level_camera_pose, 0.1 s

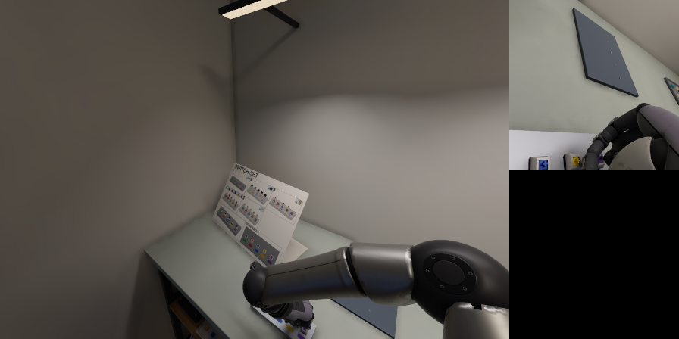R 104 533 301, -1 100 6, 99 0 13, 0, tips 15 34 88, 16 43 89, 6 36 61, -8 34 55. Base. Camera 561, 0 36 93, 100 0 0
R526633325499600506599500513000t500500500i500500500m500500500r500500500 B500500500

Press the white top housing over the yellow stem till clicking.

R525634326499600506599500513000t499497502i499505503m500500502r500500501
